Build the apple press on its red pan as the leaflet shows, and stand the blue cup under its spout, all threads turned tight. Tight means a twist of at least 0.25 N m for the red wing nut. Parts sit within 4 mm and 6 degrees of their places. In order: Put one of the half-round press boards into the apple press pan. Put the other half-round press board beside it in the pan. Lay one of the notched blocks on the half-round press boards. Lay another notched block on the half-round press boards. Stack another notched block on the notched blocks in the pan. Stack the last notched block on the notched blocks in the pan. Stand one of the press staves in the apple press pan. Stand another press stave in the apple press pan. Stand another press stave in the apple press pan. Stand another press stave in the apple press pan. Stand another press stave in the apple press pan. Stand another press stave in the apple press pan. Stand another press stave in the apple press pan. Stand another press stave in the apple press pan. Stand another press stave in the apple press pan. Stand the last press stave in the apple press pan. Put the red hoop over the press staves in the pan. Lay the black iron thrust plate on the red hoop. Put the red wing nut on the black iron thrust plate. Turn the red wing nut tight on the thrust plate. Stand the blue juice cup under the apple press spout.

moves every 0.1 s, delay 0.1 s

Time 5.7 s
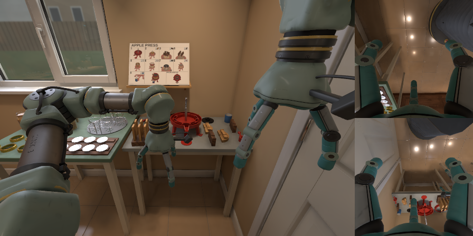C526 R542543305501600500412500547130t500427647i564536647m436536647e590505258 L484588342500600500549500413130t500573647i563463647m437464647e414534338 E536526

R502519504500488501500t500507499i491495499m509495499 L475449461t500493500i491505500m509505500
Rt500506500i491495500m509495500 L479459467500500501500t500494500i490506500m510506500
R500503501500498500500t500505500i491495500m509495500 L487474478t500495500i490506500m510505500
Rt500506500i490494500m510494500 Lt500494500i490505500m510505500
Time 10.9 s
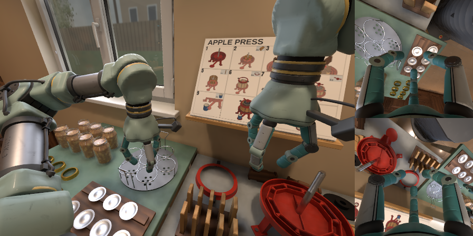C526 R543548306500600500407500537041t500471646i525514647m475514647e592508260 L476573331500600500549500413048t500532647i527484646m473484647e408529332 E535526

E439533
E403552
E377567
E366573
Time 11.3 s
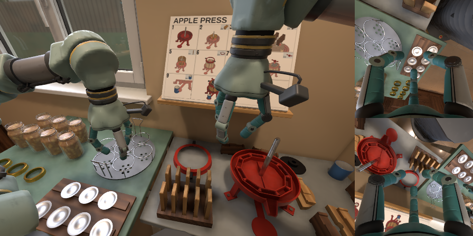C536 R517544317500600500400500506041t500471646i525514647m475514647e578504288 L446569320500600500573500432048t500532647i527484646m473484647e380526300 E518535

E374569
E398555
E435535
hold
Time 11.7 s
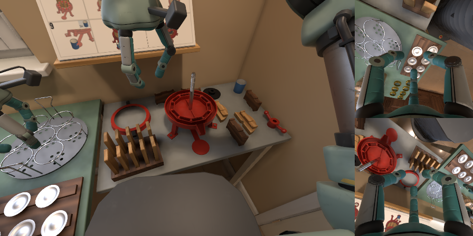C550 R476540318500600500408500462041t500471646i525514647m475514647e544500319 L411564289500600500596500471048t500532647i527484646m473484647e361521243 E491550

hold
hold
hold
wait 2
R514507510502493501500
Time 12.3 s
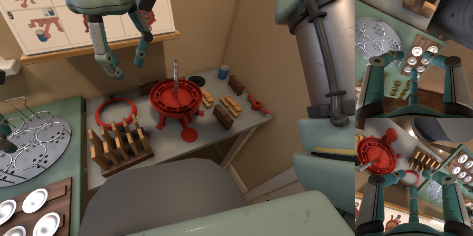C551 R472539317500600500409500457041t500471646i525514647m475514647e540499321 L409564285500600500597500476048t500532647i527484646m473484647e361521237 E489551

R527516522504485501500
R541527537506478501500
R548534545507474500500
R550539549507473500500
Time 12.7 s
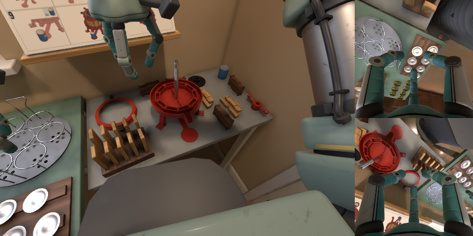C551 R481545325499600504418502443041t500471646i525514647m475514647e552504325 L409564285500600500597500476048t500532647i527484646m473484647e361521237 E489551

R549541550507471499500
R547543549507470498500
R547544549508469498500
R547545548508468498500
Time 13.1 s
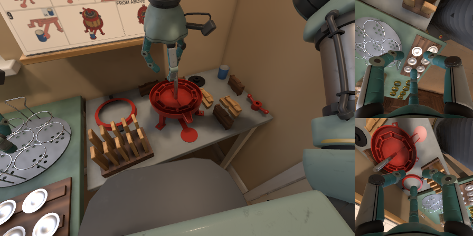C551 R496559342497599511441508419041t500471646i525514647m475514647e569513328 L409564285500600500597500475048t500532647i527484646m473484647e361521237 E489551

R548546547509468497500
R548546547509467497500
R549545546510467496500
R550545546510467496500
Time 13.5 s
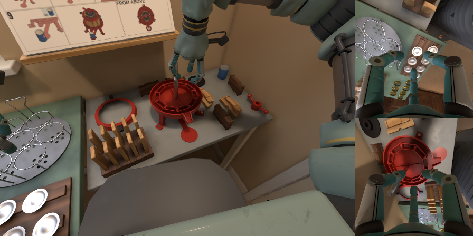C551 R513577361494598520480519404041t500471646i525514647m475514647e584523328 L409564285500600500597500475048t500532647i527484646m473484647e360521236 E489551

R551546545511468496500
R551546544511469496500
R549548542512471496500
R544552540511474496500
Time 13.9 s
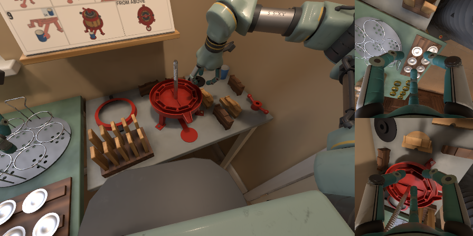C551 R528590374490596528512529405041t500471646i525514647m475514647e597535324 L408564285500600500597500476048t500532647i527484646m473484647e360521236 E489551

R534556536511479497500
R516554526508486498500
R500547515505492499500
R492530506
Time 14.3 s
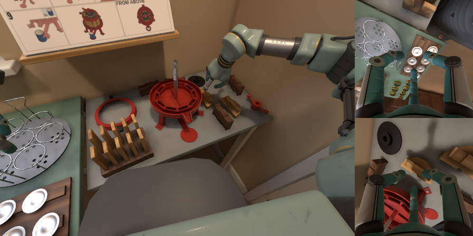C551 R537611387486593535535538414041t500471646i525514647m475514647e601546323 L408564285500600500597500476048t500532647i527484646m473484647e360521236 E489551

R493514501
hold
hold
hold
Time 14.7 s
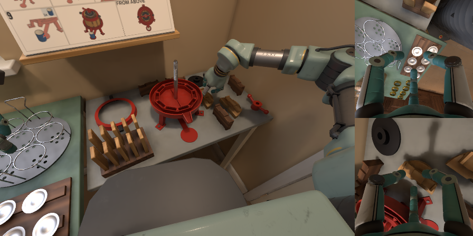C551 R536615387485592536536539415041t500471646i525514647m475514647e600548324 L409564285500600500597500475048t500532647i527484646m473484647e360521236 E489551

hold
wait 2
R499499500
hold
hold
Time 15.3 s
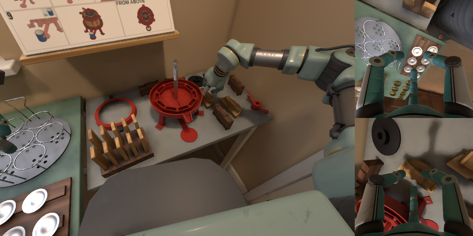C551 R535615387485592536536539415041t500471646i525514647m475514647e600549325 L408564285500600500597500476048t500532647i527484646m473484647e360521237 E489551

hold
hold
R501509497501500500500
R502518496
R503519496
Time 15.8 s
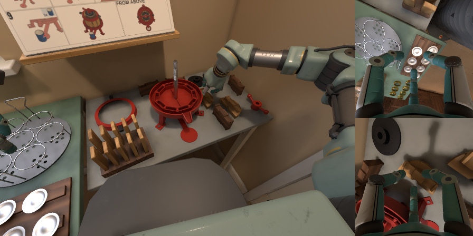C551 R535617387485592536536539415041t500471646i525514647m475514647e600550325 L408564285500600500597500476048t500532647i527484646m473484647e360521237 E489551

R502511497500500501500
hold
hold
R500498499
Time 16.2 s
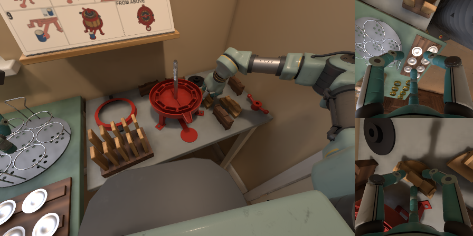C551 R536620387485592536536539415041t500471646i525514647m475514647e601552324 L408564285500600500597500476048t500532647i527484646m473484647e360521237 E489551

hold
Ri491495501m509495501
hold
Ri490494500m510494500
Ri489494498m509495499
Ri488494498m513494497
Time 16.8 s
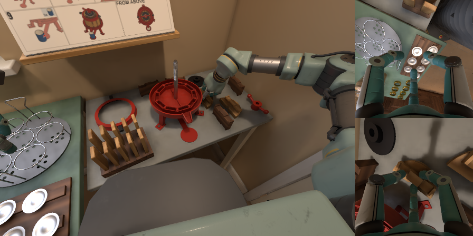C551 R536620387485592536536539415031t500471646i518510648m482509648e601552324 L408564285500600500597500476048t500532647i527484646m473484647e360521236 E489551

Ri487495497m514495497
Ri484496496m516496496
hold
Ri484498495m515498495
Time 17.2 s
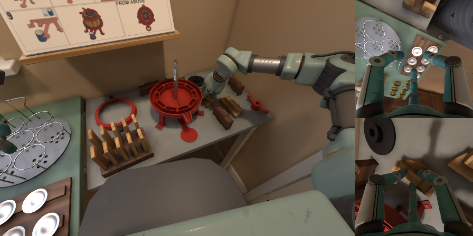C551 R536620387485592536536539415028t500471646i518507650m483507650e601552324 L408564285500600500597500476048t500532647i527484646m473484647e360521237 E489551

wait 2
R505488502
R509474504
R514453507
R512438506
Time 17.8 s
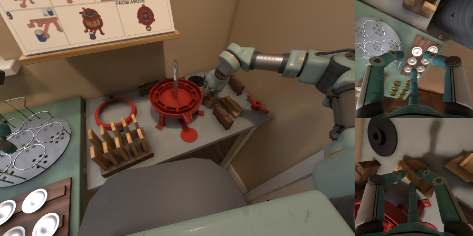C551 R538614388485592536536539415028t500471646i518507651m483507650e602549323 L408564285500600500597500476048t500532647i527484646m473484647e360521236 E489551

R499429501
R481430492500502499500e485459504
R460445478500505499500
R446463465500507499500
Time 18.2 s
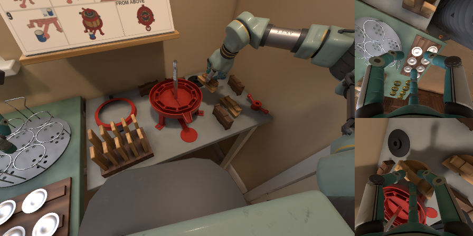C551 R534592387485592537534539415028t500471646i518507651m483507650e599536323 L408564285500600500597500476048t500532647i527484646m473484647e360521236 E489551

R438479457500504500500
R437487455500498500500
R444499464500495500500
R455509475500494500500
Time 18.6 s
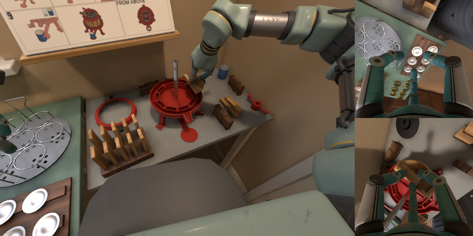C551 R514587373486592537533539414028t500471646i518507651m483507650e589530328 L409564285500600500597500476048t500532647i527484646m473484647e360521237 E489551

R472512487
hold
hold
hold
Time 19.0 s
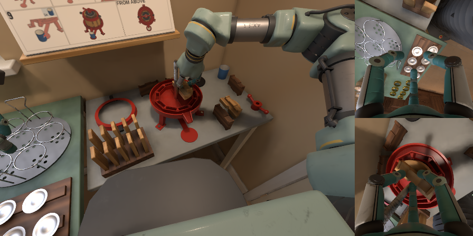C551 R506590370485592536536539415028t500471646i518507651m483507650e583532330 L409564285500600500597500475048t500532647i527484646m473484647e361521236 E489551

hold
hold
R500501497503500502500
R500504495506501503500
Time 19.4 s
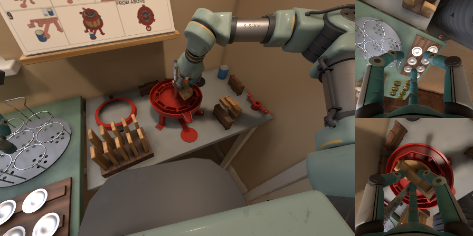C551 R506590370485591538536541416028t500471646i518507651m483507650e584532330 L409564285500600500597500475048t500532647i527484646m473484647e361521236 E489551

R500506492509501504500
R500507492510501505500
R500508493
R500509496
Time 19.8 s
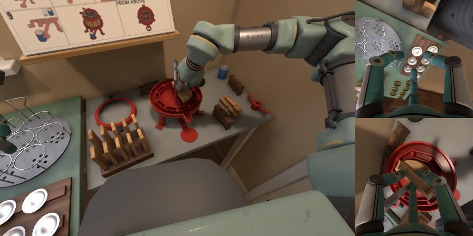C551 R506593368481587546533550420028t500471646i518507651m483507650e587535330 L409564285500600500597500476048t500532647i527484646m473484647e360521237 E489551

R500510498
R500511499
R501511499
R501510499
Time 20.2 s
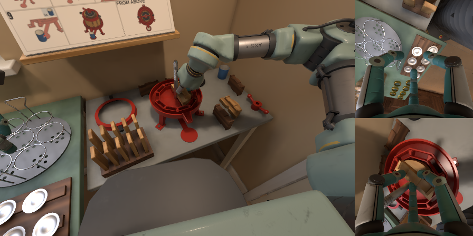C551 R506597368481586546532550420028t500471646i518507651m483507650e587538330 L409564285500600500597500476048t500532647i527484646m473484647e360521236 E489551

R501507499
hold
hold
hold
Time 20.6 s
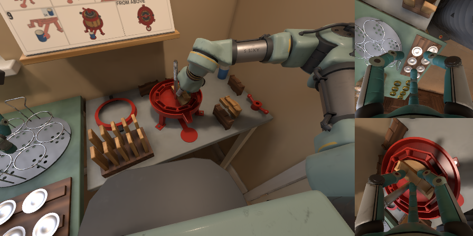C551 R506599368481586546532550420028t500471646i518507651m483507650e587539331 L409564285500600500597500475048t500532647i527484646m473484647e360521237 E489551

Ri504503500m496502500
Ri507504500m493504500
Ri510506500m491506500
Ri507504500
Ri500501499m498502499
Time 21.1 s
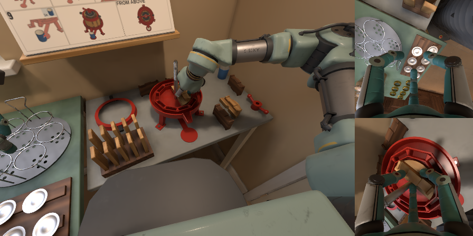C551 R506599368481586546532550420040t500471646i526512651m476512650e586539331 L409564285500600500597500476048t500532647i527484646m473484647e360521237 E489551

Ri496499499m502499499
Ri496498500m505497499
Ri498500499m503499499
Ri500501498m500501498
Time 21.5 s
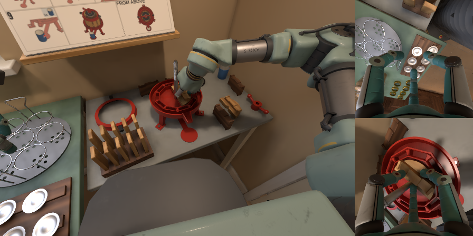C551 R506599368481586546532550420035t500471646i522511649m479510649e587539331 L409564285500600500597500476048t500532647i527484646m473484647e360521237 E489551

Ri500502497m499502498
Ri501502498
Rm499502499
hold
hold
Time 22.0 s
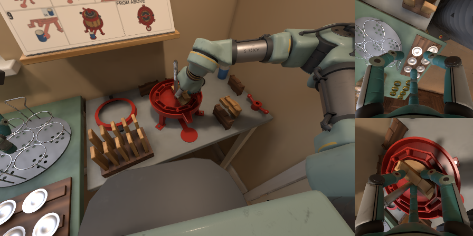C551 R506599368481586546532550420038t500471646i523513647m478513647e586539331 L409564285500600500597500476048t500532647i527484646m473484647e360521237 E489551

R505489495498504502500i502502500m497502500
R510480490495510504500e507488495
R518475487490521507500m498501500
R525480487486530509500
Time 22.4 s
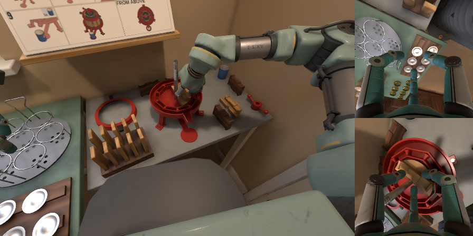C551 R508594365482588544523548415041t500471646i524514647m475514647e589536329 L409564285500600500597500476048t500532647i527484646m473484647e360521236 E489551

R529487491483537511500
R530493495482540511500
R529498498482542510500
R528501500483543508500
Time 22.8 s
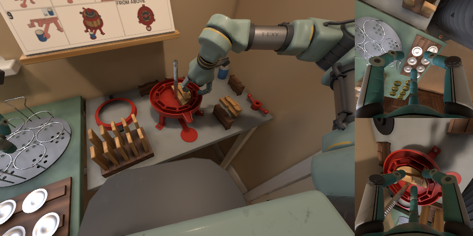C551 R518591363488594533478530407041t500471646i525514647m475514647e593537327 L408564285500600500597500475048t500532647i527484646m473484647e360521237 E489551

R527503501484543507500
R527505502485543506500
R527506502485544505500
R528507503486544503500
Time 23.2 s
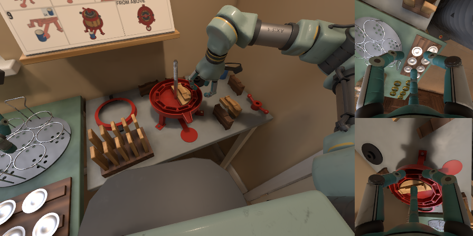C551 R528593364494598518428508431041t500471646i525514647m475514647e596539326 L408564285500600500597500475048t500532647i527484646m473484647e360521237 E489551

R527507504487545501500
R527507505488544500500
R527508506488545498500
R528508507488545497500
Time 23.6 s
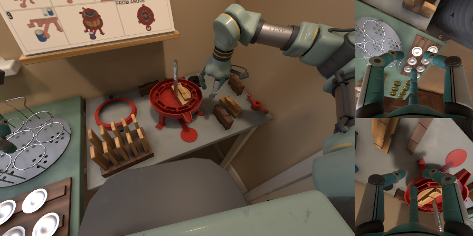C551 R537596365500600505403501475041t500471646i525514647m475514647e597542326 L408564285500600500597500475048t500532647i527484646m473484647e360521237 E489551

R528509507489545495500
R528510508490544494500
R529512509490544492500
R530514510490544491500
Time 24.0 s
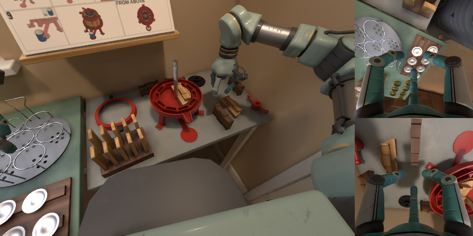C551 R545599367505600492402507520041t500471646i525514647m475514647e596543326 L408564285500600500597500476048t500532647i527484646m473484647e360521237 E489551

R531515511491544489500
R532517512491543488500
R533521512492543486500
R533524511492542484500
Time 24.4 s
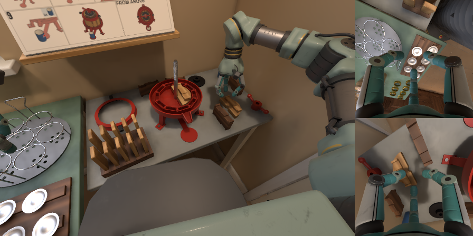C551 R556605371510597477426523563041t500471646i525514647m475514647e593546328 L408564285500600500597500476048t500532647i527484646m473484647e360521236 E489551

R531525507493539484500
R527523505495533485500
R518516501497522489500
R509508500
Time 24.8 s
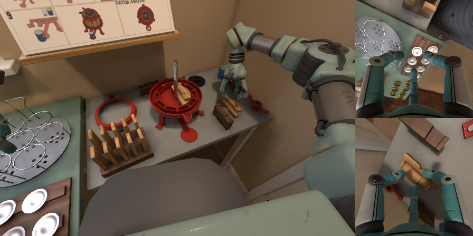C551 R566614373515592464463539584041t500471646i525514647m475514647e588550331 L408564285500600500597500476048t500532647i527484646m473484647e360521236 E489551

hold
hold
hold
R500505498500499501500
R500512498
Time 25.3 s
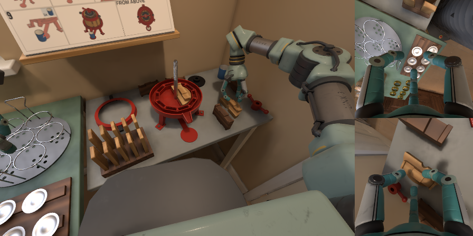C551 R566614373516592464465539585041t500471646i525514647m475514647e587551331 L409564285500600500597500475048t500532647i527484646m473484647e360521236 E489551

R501517498
R501516499500500501500
hold
R500504499
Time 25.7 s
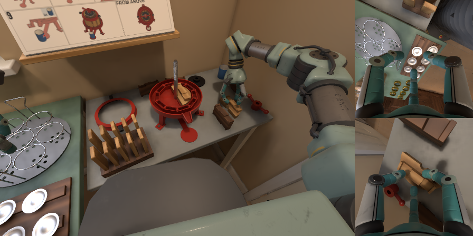C551 R566620373515592464464539585041t500471646i525514647m475514647e587554331 L408564285500600500597500476048t500532647i527484646m473484647e360521236 E489551

hold
hold
hold
Ri490494501m509495501
hold
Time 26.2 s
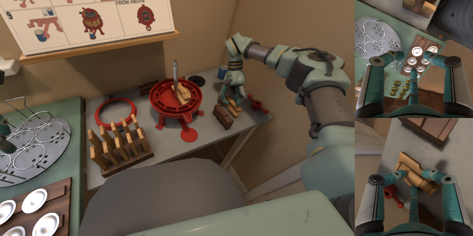C551 R566620373515592464464539585039t500471646i523514647m476514647e587554331 L408564285500600500597500476048t500532647i527484646m473484647e360521236 E489551

Ri489494500m510494501
Ri489494498m510494499
Ri485492495m513493497
Ri485493495m516494495
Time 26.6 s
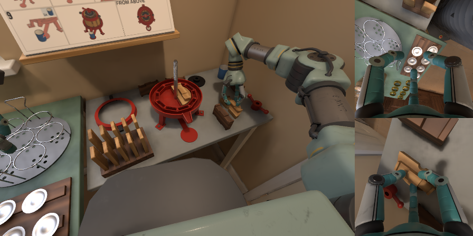C551 R566620373515592464464539585029t500471646i517507649m482508650e587554331 L409564285500600500597500476048t500532647i527484646m473484647e360521236 E489551

Ri486496495
Ri486498495m515498495
Ri485499495
hold
hold
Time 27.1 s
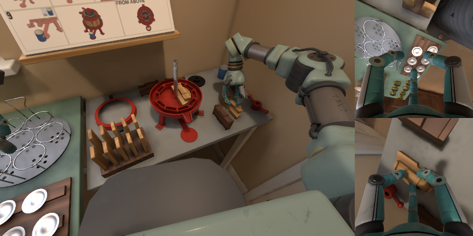C551 R566620373515592464464539585028t500471646i517506650m482506650e587554331 L409564285500600500597500475048t500532647i527484646m473484647e360521236 E489551

R503486494500494500500
R505473487501487499500
R505458474501475499500
R503451460501464500500
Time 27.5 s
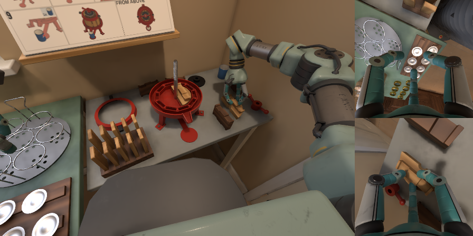C551 R567614370520592467454539580028t500471646i517506650m482506650e592549329 L409564285500600500597500476048t500532647i527484646m473484647e360521236 E489551

R495449447500457500500
R486452440499454500500
R471457436499453500500
R458463438499453500500
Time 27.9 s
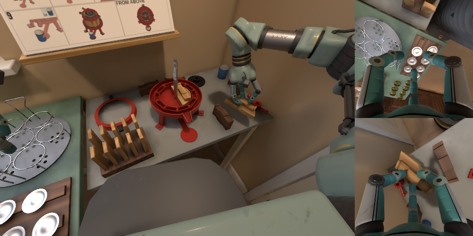C551 R562597350535592484418538542028t500471646i517506650m482506650e601537322 L408564285500600500597500476048t500532647i527484646m473484647e360521237 E489551

R445468443499453500500
R436473450499454499500
R429478458499454499500
R426482467499453499500
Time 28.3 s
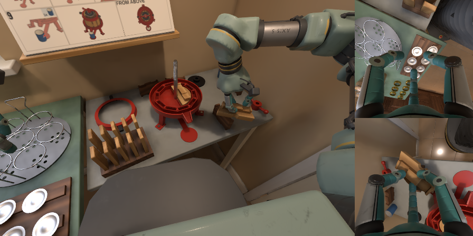C551 R545589336539592501408539500028t500471646i517506650m482506650e591528326 L408564285500600500597500475048t500532647i527484646m473484647e360521237 E489551

R424485476499453500500
R425488485499453500500
R428490492499453501500
R432492499499453501500
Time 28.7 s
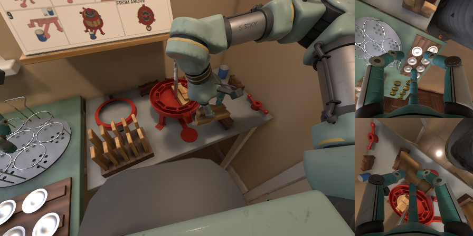C551 R520585330534592521422540452028t500471646i517506650m482506650e568522332 L409564285500600500597500476048t500532647i527484646m473484647e361521237 E489551

R438493506499453501500
R443495511500453501500
R449496517500453501500
R455498521500453501500
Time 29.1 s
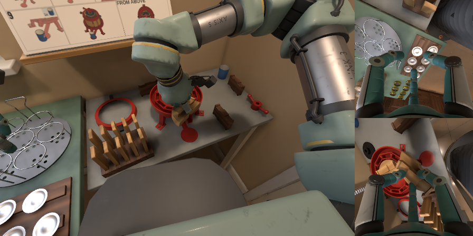C551 R497583335516592536464539415028t500471646i517506650m482506650e556519332 L409564285500600500597500476048t500532647i527484646m473484647e361521237 E489551

R462500527500453500500
R469503533500453501500
R480507544500454501500
R492511552500456501500
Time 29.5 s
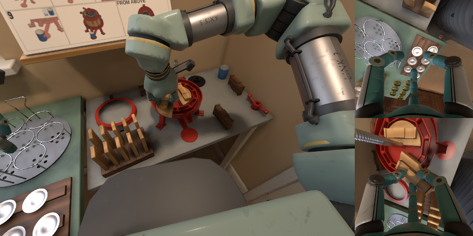C551 R487584344498592538506538408028t500471646i517506650m482506650e557521333 L409564285500600500597500476048t500532647i527484646m473484647e361521237 E489551

R506514555501466501500
R515515549501478501500
R515511533501490501500
R510505516
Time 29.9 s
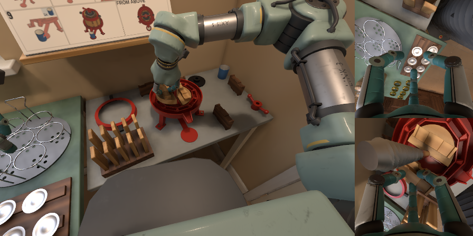C551 R488589361485592536535538414028t500471646i517506650m482506650e567529334 L409564285500600500597500475048t500532647i527484646m473484647e360521236 E489551

R504501504
hold
hold
hold
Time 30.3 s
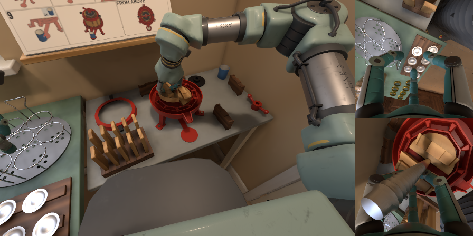C551 R489590362485592536535539415028t500471646i517506650m482506650e568529334 L409564285500600500597500475048t500532647i527484646m473484647e361521236 E489551

hold
hold
R502498499
hold
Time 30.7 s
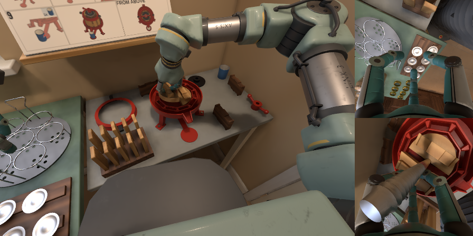C551 R489590362485592536535539415028t500471646i517506650m482506650e568529334 L409564285500600500597500476048t500532647i527484646m473484647e361521236 E489551

hold
R504501498504499501500
R506504497507499502500
R508507496510499503500
R508507496510499504500
